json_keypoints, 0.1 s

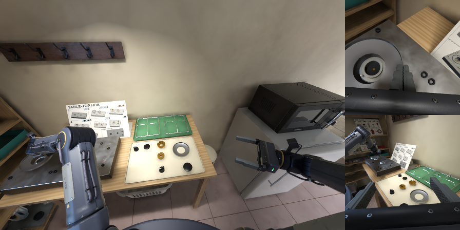R 364 -277 315, 41 90 -12, 91 -41 3, 110. L 481 753 126, 43 56 -71, 79 -61 0, 1. Base. Camera 59 2 727, 79 1 -61, 2 -100 0
{"right": {"points": [314.0, -385.0, 328.9, 304.5, -249.8, 312.6, 422.8, -303.4, 316.9]}, "left": {"points": [429.3, 686.3, 211.2, 489.1, 747.1, 126.1, 472.8, 759.7, 126.1]}, "base": [0.0, 0.0, 0.000]}

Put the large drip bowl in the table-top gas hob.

{"right": {"points": [314.0, -385.0, 328.8, 304.5, -249.8, 312.5, 422.8, -303.5, 316.9]}, "left": {"points": [429.8, 686.5, 209.7, 489.3, 747.5, 124.6, 473.4, 759.7, 124.6]}}
